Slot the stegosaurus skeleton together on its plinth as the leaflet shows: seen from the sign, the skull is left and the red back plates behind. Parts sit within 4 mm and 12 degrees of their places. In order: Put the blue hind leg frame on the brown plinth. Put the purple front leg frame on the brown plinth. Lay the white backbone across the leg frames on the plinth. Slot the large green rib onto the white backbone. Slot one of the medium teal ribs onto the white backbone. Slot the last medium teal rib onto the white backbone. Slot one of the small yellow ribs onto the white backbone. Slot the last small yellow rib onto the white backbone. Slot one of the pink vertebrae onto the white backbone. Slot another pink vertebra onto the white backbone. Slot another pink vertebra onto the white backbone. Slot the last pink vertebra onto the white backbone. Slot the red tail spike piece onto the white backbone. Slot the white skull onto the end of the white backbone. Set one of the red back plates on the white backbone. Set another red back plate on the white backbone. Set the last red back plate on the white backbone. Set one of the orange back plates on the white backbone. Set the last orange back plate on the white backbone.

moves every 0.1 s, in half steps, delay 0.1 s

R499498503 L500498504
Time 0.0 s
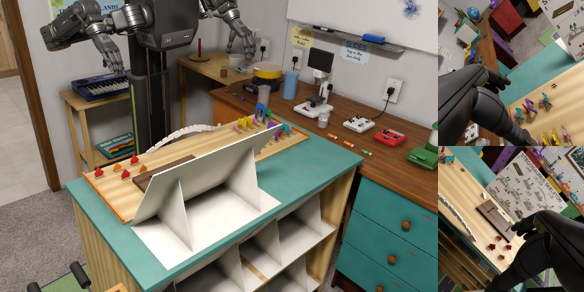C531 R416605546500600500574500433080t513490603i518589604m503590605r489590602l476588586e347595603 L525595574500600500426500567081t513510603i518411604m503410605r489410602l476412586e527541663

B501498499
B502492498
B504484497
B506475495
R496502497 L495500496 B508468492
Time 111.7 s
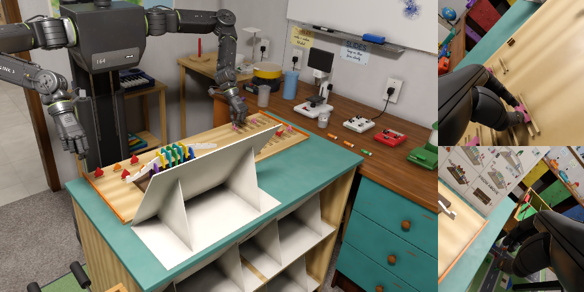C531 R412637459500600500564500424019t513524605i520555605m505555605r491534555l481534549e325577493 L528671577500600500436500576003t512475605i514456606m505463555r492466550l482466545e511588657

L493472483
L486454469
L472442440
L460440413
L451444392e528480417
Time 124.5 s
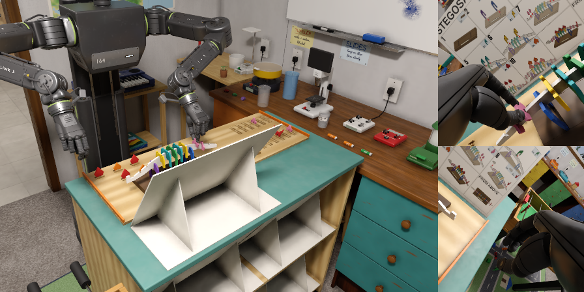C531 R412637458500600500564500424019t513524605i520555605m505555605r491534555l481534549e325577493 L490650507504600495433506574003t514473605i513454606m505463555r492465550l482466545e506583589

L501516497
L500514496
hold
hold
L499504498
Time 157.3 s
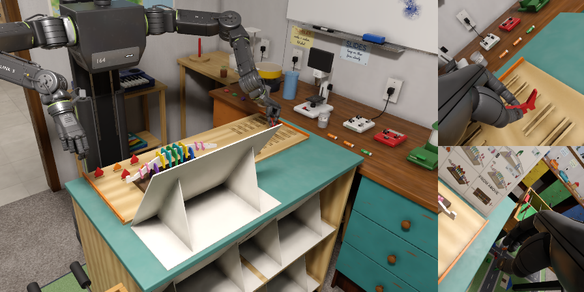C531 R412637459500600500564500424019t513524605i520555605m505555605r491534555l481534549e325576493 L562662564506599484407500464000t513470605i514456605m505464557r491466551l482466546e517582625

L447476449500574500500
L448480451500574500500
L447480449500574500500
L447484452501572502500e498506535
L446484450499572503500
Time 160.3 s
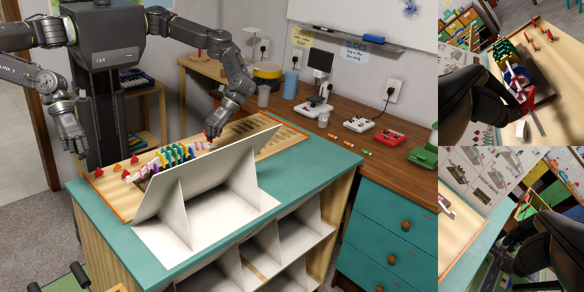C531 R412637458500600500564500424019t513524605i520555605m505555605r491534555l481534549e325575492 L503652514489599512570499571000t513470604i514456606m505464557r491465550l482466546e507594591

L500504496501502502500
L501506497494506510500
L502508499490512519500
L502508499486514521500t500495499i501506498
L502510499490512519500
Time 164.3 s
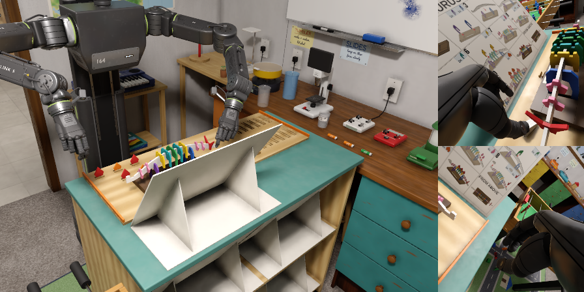C531 R412637458500600500564500424019t513524605i520555605m505555605r491534555l481534549e325576493 L508653509468594495496504600028t513489604i513433605m505464562r492466555l482467550e512590602

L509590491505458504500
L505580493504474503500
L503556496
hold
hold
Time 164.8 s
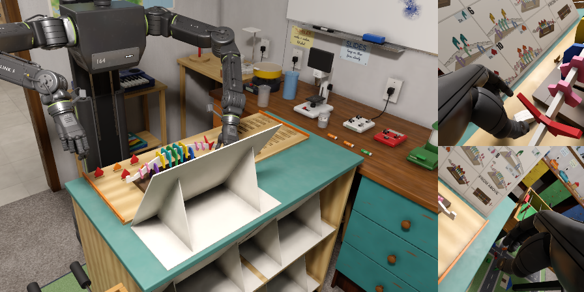C531 R412637458500600500564500424019t513524605i520555605m505555605r491534555l481534549e325576493 L510668507466594491473500596028t513489604i513433605m505464562r492466555l482467550e510594598

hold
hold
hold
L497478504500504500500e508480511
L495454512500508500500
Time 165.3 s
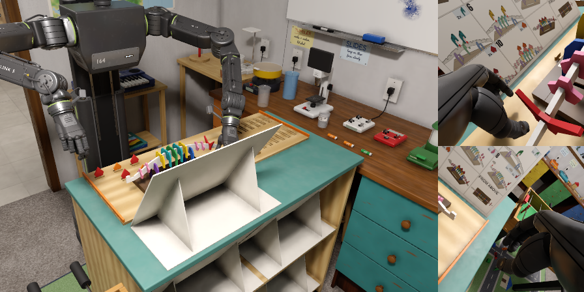C531 R412637458500600500564500424019t513524605i520555605m505555605r491534555l481534549e325576493 L510668507467594491473500596028t513489604i513433605m505464562r492466555l482467550e510593598

L492422523500514500500
L488400532500520500500
L485392540500526500500
Re502500499 L484396545502528499500e519452565
L484428543503528501500e513470554
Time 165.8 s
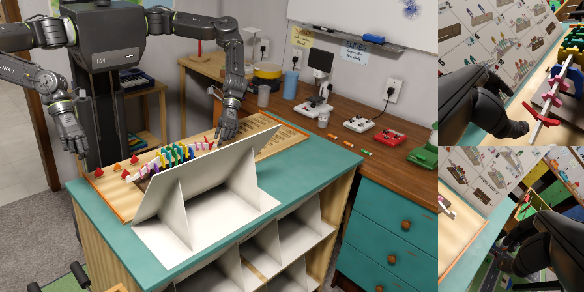C531 R412637459500600500565500424019t513524605i520555605m505555605r491534555l481534549e325576493 L508652513466594494484501599028t513489604i513433605m505464562r492466555l482467550e514585605

L486464537503526501500
L488520529501520502500
L491564521501516502500
L496600514
L497614506500506500500e493566492
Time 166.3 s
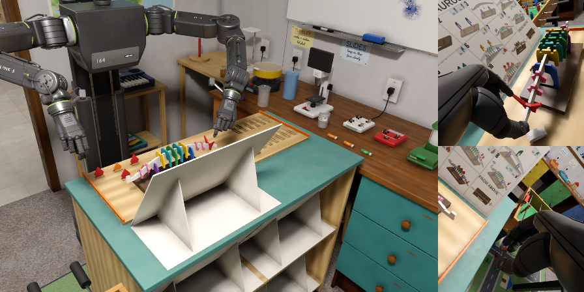C531 R412637458500600500564500424019t513524605i520555605m505555605r491534555l481534549e325576492 L506653521466594500499500600028t513489604i513433605m505464562r492466555l482467550e515587612

L499606503
L498586501
L499554498
L499530498
hold
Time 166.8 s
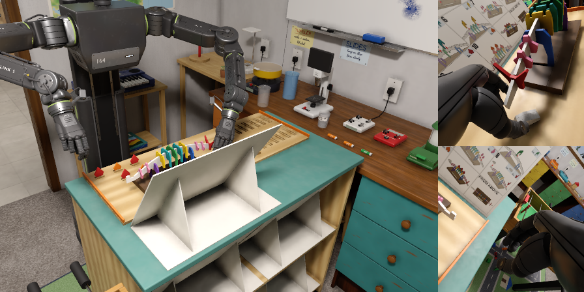C531 R412637458500600500564500424019t513524605i520555605m505555605r491534555l481534549e325576493 L506668522466594500501500600028t513489604i513433605m505464562r492466555l482467550e514596610

L499506498
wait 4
L499500498
hold
hold
hold
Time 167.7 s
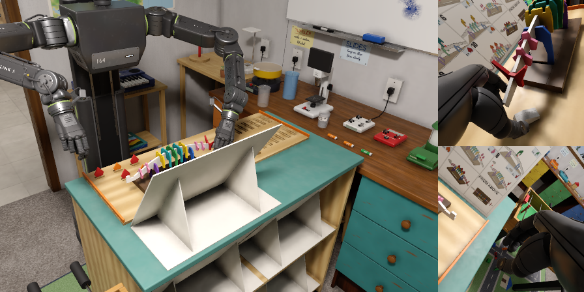C531 R412637458500600500564500424019t513524605i520555605m505555605r491534555l481534549e325576493 L505669522466594500501500600028t513489604i513433605m505464562r492466555l482467550e514596610

L504516503t500497500i500503500
L507530508t500491500i500509500
L503536510t500488500i500512500
L498534505t500489500i500513500
L494526501t500489500i500507500
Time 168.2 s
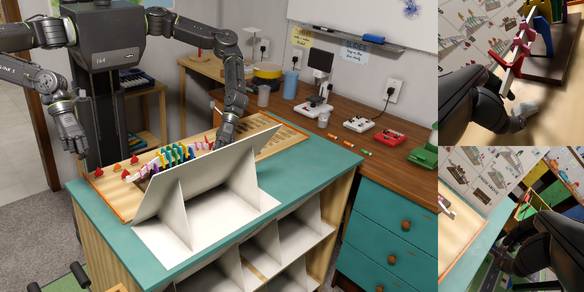C531 R412637459500600500564500424019t513524605i520555605m505555605r491534555l481534549e325576493 L506673523466594500501500600011t513478605i513445606m505464562r492466555l482467550e513599610

L493516499t500497500i501506500
L495510498t500497500
Lt500498499i500505499
Lt501494498i501507498m500500498r500500498l500499498
Li501506498m500500497l501500498
Lt501493498i501507498r500500497l501500498
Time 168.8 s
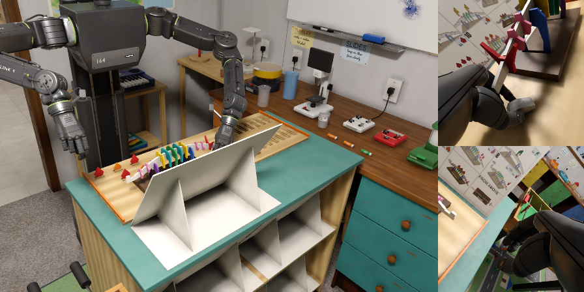C531 R412637458500600500564500424019t513524605i520555605m505555605r491534555l481534549e325576492 L505675523466594500501500600005t513474604i513450606m505464560r492466553l482467548e513600610

Lm500500497l501500498
L504496498r500500498
L509492500m500500498r500500498l500500498
L523486508
L533484523
L536480549e513484554
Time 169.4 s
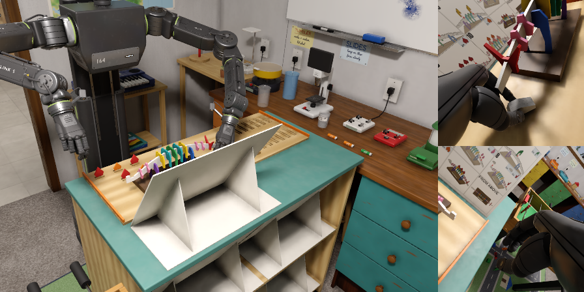C531 R412637458500600500564500424019t513524605i520555605m505555605r491534555l481534549e325576493 L507674524466594500501500600004t513474604i513450606m505463557r492466551l482467546e513600612

L525476568497498499500m500499499r500499499l500499499e516476576
L491462575495492498500e517452595
L450448568494486497500
L420438541492482498500
L405432513490482499500e506424536
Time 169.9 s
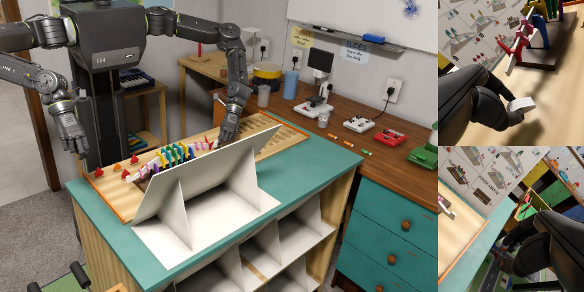C531 R412637459500600500565500424019t513524605i520555605m505555605r491534555l481534549e325576493 L508666537468595496495503600005t513474604i513450606m505462556r492465550l482466545e517589627

Re502500499 L398432487490482499500e502454521
Re502500499 L394432464488482499500e500498513
L395432445487478498500e499530498
L398434430485474497500
L400438416481472494500
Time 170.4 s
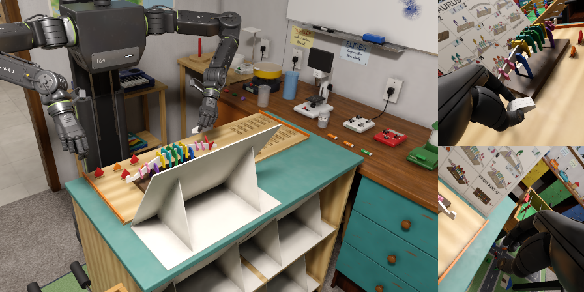C531 R412637459500600500564500424019t513524605i520555605m505555605r491534555l481534549e325576492 L487653533471595485482510598005t513474604i513450606m505462556r492465550l482466545e517587627

L400446404479470495500
L401452397479468495500e479556398
L404462390479468495500e469548380
L407470387481470494500
L409480383481470494500
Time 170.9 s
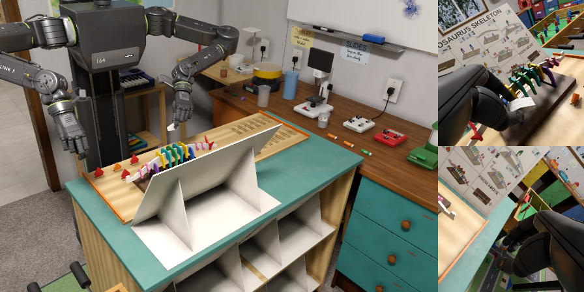C531 R412637458500600500564500424019t513524605i520555605m505555605r491534555l481534549e325576492 L470643516479593470465521591005t513474604i513450606m505462556r492465550l482466545e514596610

L414488378483472493500e427542365
L416498375483472493500e416536370
L422508372485474494500e403532375
L428520371487476493500e393532387
L433534372488480495500e387532400
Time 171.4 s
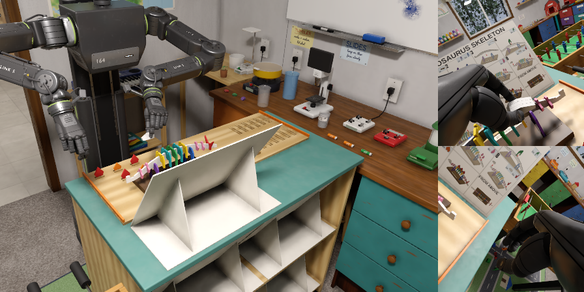C531 R412637458500600500564500424019t513524605i520555605m505555605r491534555l481534549e325576492 L451640489490589455448534578005t513474604i513450606m505462556r492465550l482466545e494605578

L441554378490482494500e380544417
L452570394491486496500e384558442
L466578425
L482570455496494497500
L493550479
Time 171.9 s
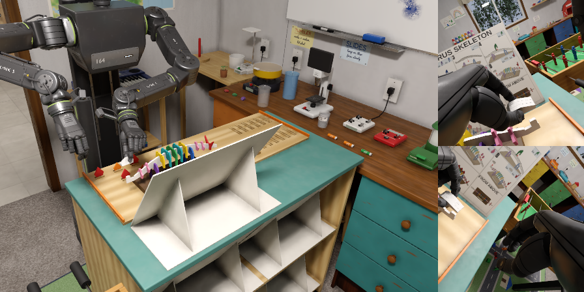C531 R411637458500600500564500424019t513524605i520555605m505555605r491534555l481534549e325576492 L441650469497586450441539571005t513474604i513450606m505462556r492465550l482466545e475613567

hold
hold
hold
hold
hold
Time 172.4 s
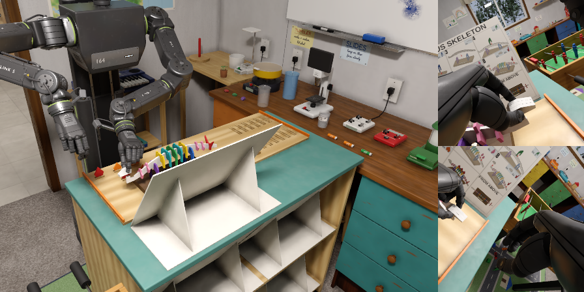C531 R412637458500600500564500424019t513524605i520555605m505555605r491534555l481534549e325576492 L440655467499586449440540569005t513474604i513450606m505462556r492465550l482466545e470616566

hold
hold
L500506496
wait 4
L502504499496500497500
L503504501495500496500
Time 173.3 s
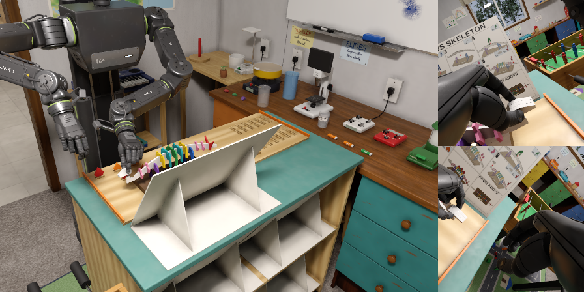C531 R412637458500600500564500424019t513524605i520555605m505555605r491534555l481534549e325576492 L440656467499586449440540569005t513474604i513450606m505462556r492465550l482466545e470616566

L501506502493498495500
hold
L499508498496498497500e500514509
L501512497
hold
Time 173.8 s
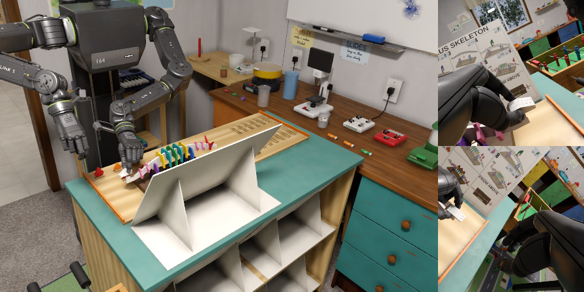C531 R412637458500600500564500424019t513524605i520555605m505555605r491534555l481534549e325576492 L441656468501584446441544567005t513474604i513450606m505462556r492465550l482466545e470618567

L502508495
L503504494505500504500
L504502491513500511500
L506502490521500518500
L508502489528500523500
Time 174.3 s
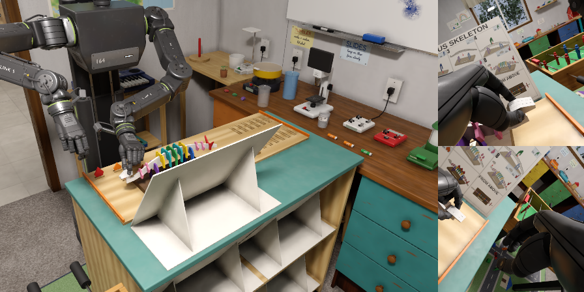C531 R412637458500600500564500424019t513524605i520555605m505555605r491534555l481534549e325576492 L441657467500585447440542568005t513474604i513450606m505462556r492465550l482466545e469618567

L508502489530500527500
L508502489533500528500
L506504490530502527500e501470486
L504506491527502524500e501468486
L501506493518500517500
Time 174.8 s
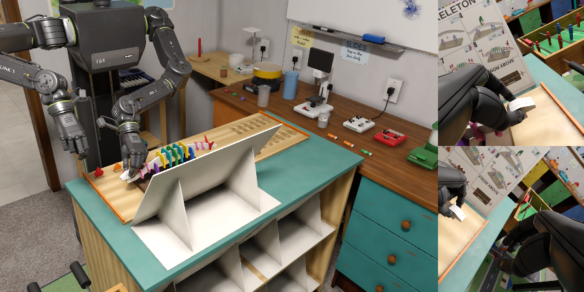C531 R412637458500600500564500424019t513524605i520555605m505555605r491534555l481534549e325576492 L442658466483593468435513575005t513474604i513450606m505462556r492465550l482466545e469613564

L500506496
L501506497
L501504497503500501500t500494499i501507498
hold
hold
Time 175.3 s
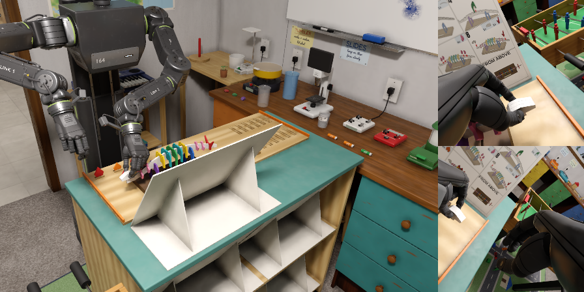C531 R412637458500600500565500424019t513524605i520555605m505555605r491534555l481534549e325576492 L442658466477594474434505575005t513474604i513450606m505462556r492465550l482466545e468612563

hold
L500504496501500502500
L500506496504500503500
L500510496505500504500
L501510497
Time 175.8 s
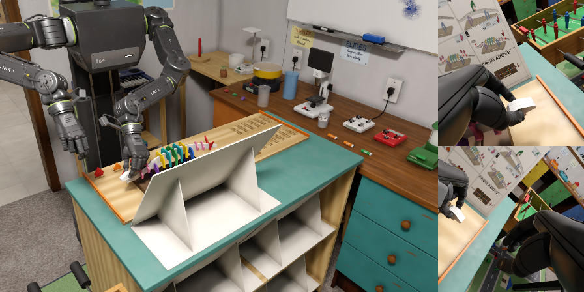C531 R412637458500600500564500424019t513524605i520555605m505555605r491534555l481534549e325576492 L442659466476594475434503575005t513474605i513450606m505462556r492465550l482466545e468611563

hold
L499506498
hold
hold
L500504496
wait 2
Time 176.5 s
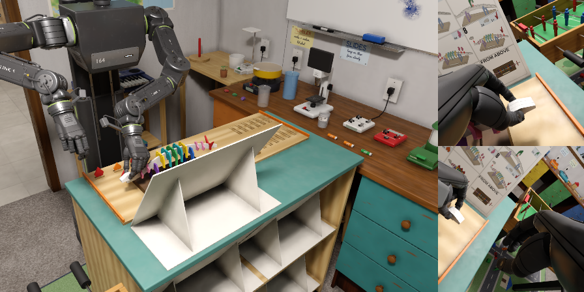C531 R412637458500600500564500424019t513524605i520555605m505555605r491534555l481534549e325576492 L442660466475594476434502575005t513474605i513450606m505462556r492465550l482466545e467612563

hold
Rt500497500i500503501m500498499
Rt500488501i499514502m500489491
Rt500477501i496525501m500482476
Rt500471499i496528498m500485466
Rt500477497i495519496m501494473
Ri496509497m501500483
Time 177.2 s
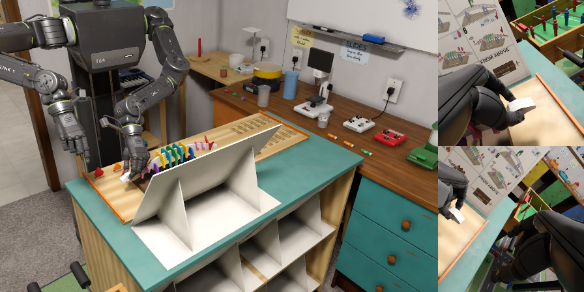C531 R412637458500600500564500424050t513498605i516584606m505536574r491534555l481534549e325576492 L442660466475594476434502575005t513474605i513450606m505462556r492465550l482466545e467612563

Rm500500492
hold
Rt500501500i499498500l501499501 Lt501495499i501506498
Rt500507501i500492501 Lt500498499i500502499
Rt500512501i500488500 L500502496t500501500i500499500
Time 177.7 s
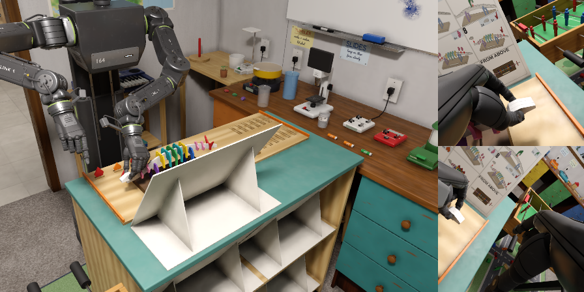C531 R412637458500600500564500424057t513491603i513584605m505537563r491534555l482533550e325576492 L442660466475594476434502575005t513474605i513450605m505462556r492465550l482466545e467612563

Rt500515501i500492499 Lt500501500
R501502497t500513500 Lt500502500i500498500
R504492503t500512500i500494499 L499500498t500502500i500498500
R510480510t500511500i500489500 Lt500504500i499495500
R524488528t500503500i500496500m500500499 L503484501t500507500i499491500m500501503r500500502l500500501
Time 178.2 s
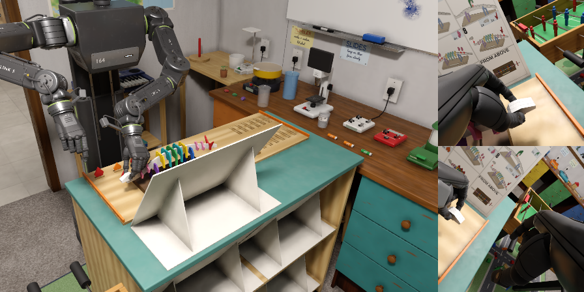C531 R412637459500600500564500424033t513509605i513572605m505537563r491533555l482533550e325576492 L442660466475594476434502575009t513477605i513448605m505462556r492465550l482466545e467612562

R539510547t500498500i500499500 L507464505t500505500r500500503e531476503
R550542564t500502500i500496500 L528448526504500498500t500502500i500496500m500500504r500500503l501502503e563460516
R557568572 L553444551504500495500m500501503r500500503e592458535
R559584575t500505500m500500501 L575448575506502494500m500500502l501501502e610466556
R559594575t500504500i500496500 L590456590508502493500m500500502r500500502l500500501e614472572
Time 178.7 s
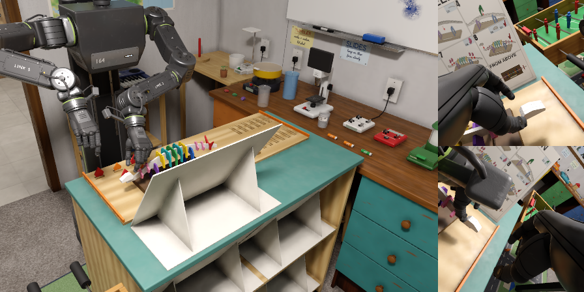C531 R419640468499600500564500423023t513514605i513563605m505536562r491533555l482533550e331576489 L446652470477594476434502575018t512482605i512439606m505464560r492466553l483468547e475607564

R555598572t500501500i500499500 L596462598510502493500l500500501e612474585
R552600567501500497500 L595468601510500493500l500500501
R543590554i500501500 L598472602510500493500r500501501
R531576540 L599476603510500493500l500500501e587474603
R518550524 L599478603510502493500e582454606
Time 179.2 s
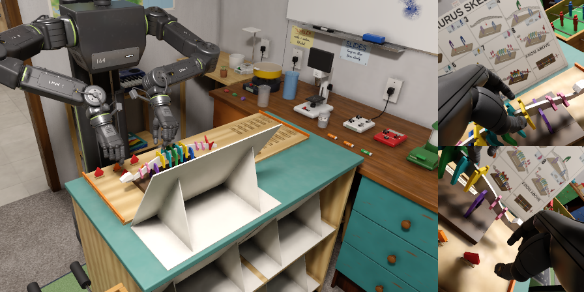C531 R432660483500600500564500423020t513517605i513561605m505536563r491533555l482533550e350585485 L467643491482596481434503575018t512482605i513439606m505464562r492466555l482468549e500601583

R508528511 L600480605511502492500l500499501e574446608
L600484605512500493500e566454617
L600484605511500494500e554466621
L600486605511500494500e546472627
L600486605510502493500e536470626
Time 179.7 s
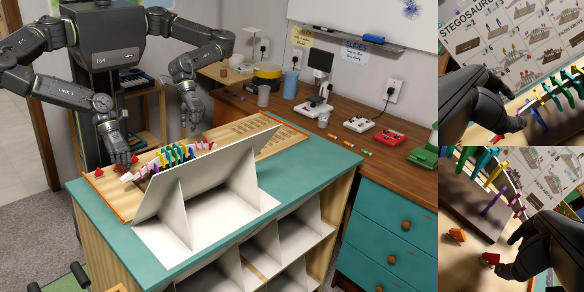C531 R433665486500600500564500423020t513517605i513562605m505536563r491533555l482533550e352587484 L485640510487598486435502576018t512482605i513439606m505464562r492467556l482467550e511594600

L600488605510502493500
L600488605510500493500
L600492605510500493500
L602492604510500493500
L602494604510500493500
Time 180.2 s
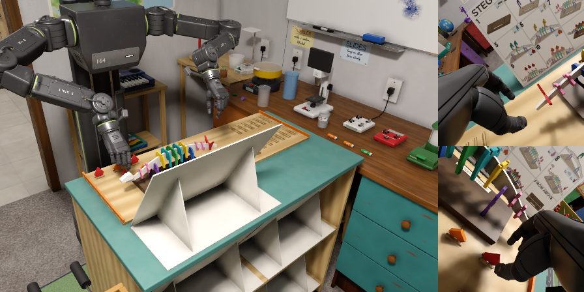C531 R433665486500600500564500423020t513517605i513562605m505536563r491533555l482533550e352587485 L508637534492599492435501576018t512482605i513439606m505464562r492467556l482467550e517589630

L602496604510500493500
L599498603509500491500
L596502602509500491500
L585508590508500493500
L569514572506500494500
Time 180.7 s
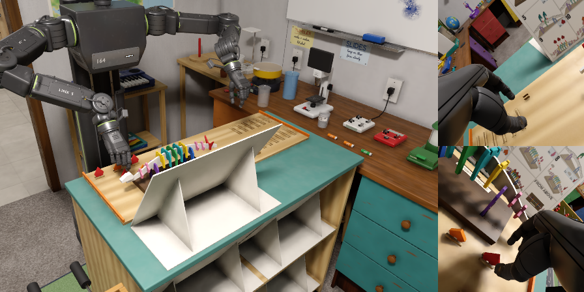C531 R433665486500600500564500423020t513517605i513562605m505536563r491533555l482533550e352587485 L527636553497600497436501577018t512482605i513439606m505464562r492467556l482467550e515587647

L544512544
L523508522
hold
L503502501502500499500
L501502497
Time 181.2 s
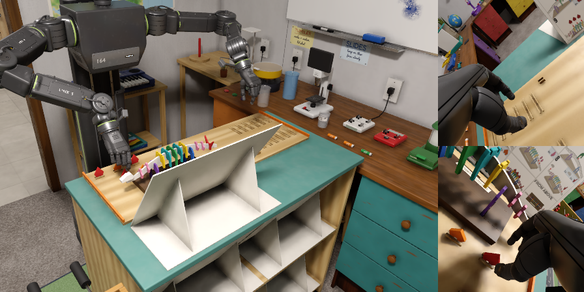C531 R433665486500600500564500423020t513517605i513562605m505536563r491533555l482533550e352587485 L537637563500600499436500577018t512482605i513439606m505464562r492467556l482467550e512587655

hold
R501508497t500505500i500496500
R501524497t500506500i500495500
R501536497i500495500
R501538497t500505500i500495500
R498532496t500504500i500495500
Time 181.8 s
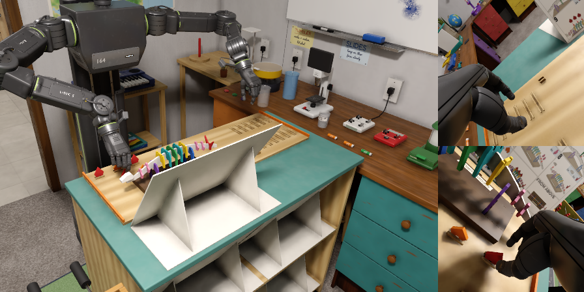C531 R433668486500600500564500424012t513522605i513557605m505536563r491533555l482533550e353590485 L537637563500600500436500577018t512482605i513439606m505464562r492467556l482467550e512587655

R499520498t500504500i500495500
R499512498t500505500i500495500
Rt499505500i500494500
Rt500505500i501494500
Rt500505500i501494500
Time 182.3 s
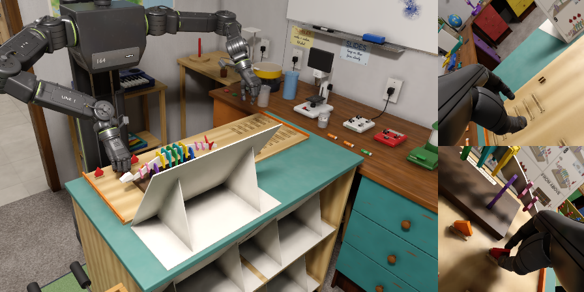C531 R433671486500600500564500423001t512529605i513549606m505537563r491533555l482533550e353591485 L537637563500600500436500577018t512482605i513439606m505464562r492467556l482467550e512587655

Rt500505500i501494500
Rt500502499i500497499
Rt501506497i501493497m500500498r500500499l500500499
Rt501508497m500500497r500500497l500500498
R500502496i501497498
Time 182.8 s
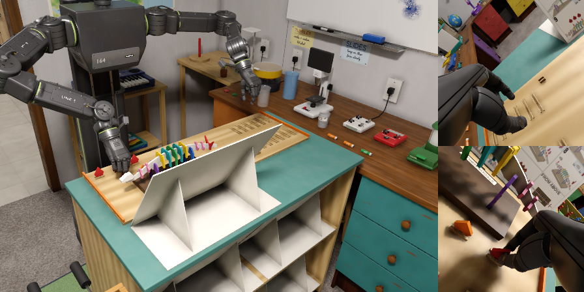C531 R433671486500600500564500423000t513530605i514543605m505537562r491533555l482533550e353591485 L537637563500600500436500577018t512482605i513439606m506464562r492467556l482467550e512587655

R501496497t501508498m500500497l501500498
R501480497r500500498l501500498e504484498
R505452497e505466497
R517424498m500500498r500501498l500501498
R535400497500502500500
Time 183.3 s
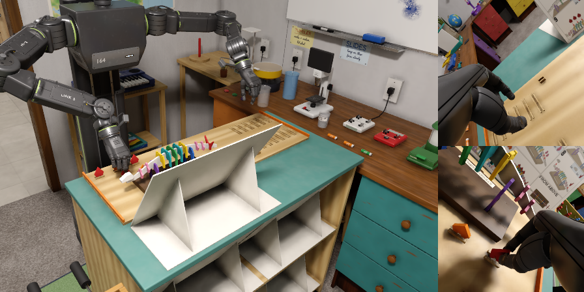C531 R434667486500600500564500423000t513530605i515543605m505537558r492533552l482533547e353587484 L537638563500600500436500577018t512482605i513439606m505464562r492467556l482467550e512587655

R555390497500506500500
R577392499501508502500e569438501
R595402499501510502500e591444505 Le497496504
R606420499501510502500m500500499r500501499
R605448500500510500500
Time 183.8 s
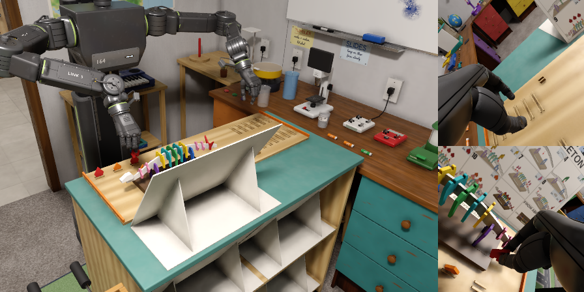C531 R447646486500600500561500421000t513530605i515543605m505537557r492534550l482534545e365577484 L537637563500600500436500577018t512482605i513439606m505464562r492467556l482467550e512586655

R582484501500508500500
R555508500
R529516498
hold
hold
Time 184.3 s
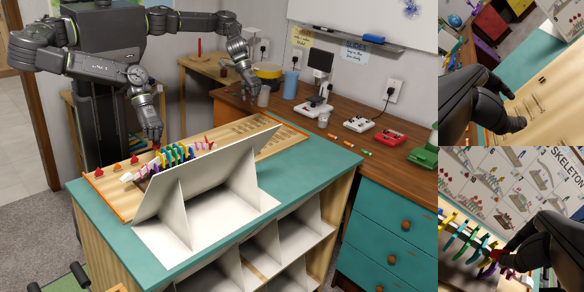C531 R461643486499600500557501418000t512530605i515543605m505537556r492535550l482534545e376577486 L537638563500600500436500577018t512482605i513439606m505464562r492467556l482467550e512586655

hold
R500502496500502500500
R500504496500506500500t502509498i500498499
R500508496500512500500
R500510496
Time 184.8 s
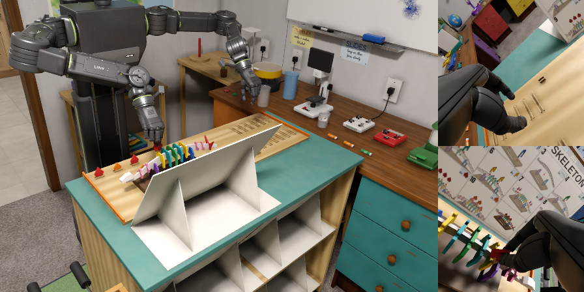C531 R461643486500600500556500417000t513530605i514543605m505537556r492535550l482534545e376577486 L537637563500600500436500577018t512482605i513439606m506464562r492467556l482467550e512586655

R500512496501508502500
R498514496
R498514496
R498512496500500500500
R500512496
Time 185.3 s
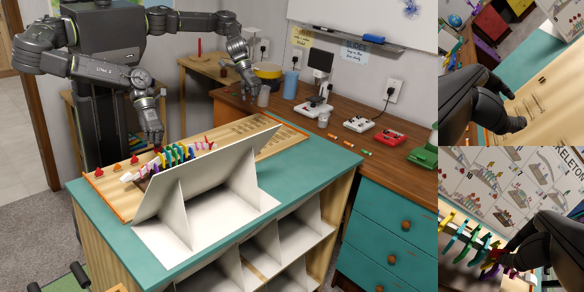C531 R461645485499600500552501415000t513530605i514543605m505537556r492535550l482534545e378578486 L537638563500600500436500577018t512482605i513439606m505464562r492467556l482467550e512586655

R501512497
R501512497
R501510497
R500510496
R498508496
